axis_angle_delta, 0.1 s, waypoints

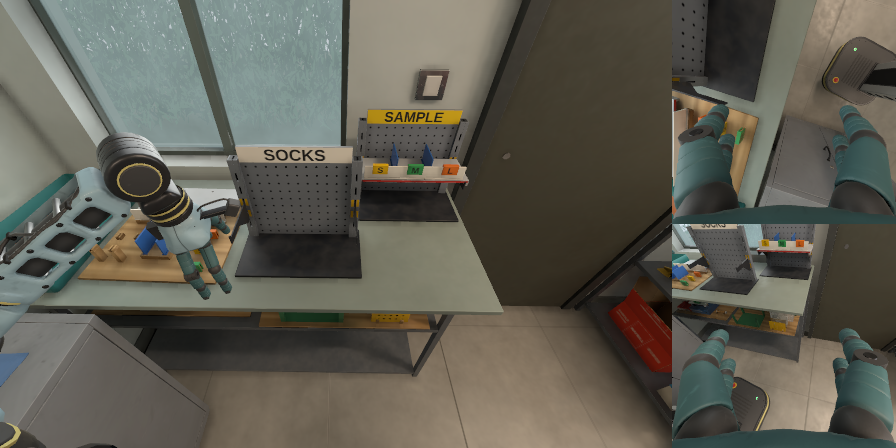R 181 -401 267, 79 39 -47, 42 -90 -5, 112, tips 19 -66 131, 19 66 131, -19 66 131, -19 -66 131. L 407 299 211, 16 -8 -98, -89 -43 -11, 112, tips 19 66 131, 19 -66 131, -19 -66 131, -19 66 131. Base. Head 11 44. Camera 131 16 613, 71 14 -69, 19 -98 0

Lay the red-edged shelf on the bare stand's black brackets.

right position: -0.3 -0.3 -0.1; rotation: 0.69 0.09 0.72 0.7
left position: -0.2 -0.3 0.2; rotation: -0.71 -0.18 0.68 0.8; thumb: 0.0 0.0 0.0; index: 0.0 0.0 0.0; middle: 0.0 0.0 0.0; ring: 0.0 0.0 0.0
base: 1.1 1.4 0.0
head: 0.0 -0.2
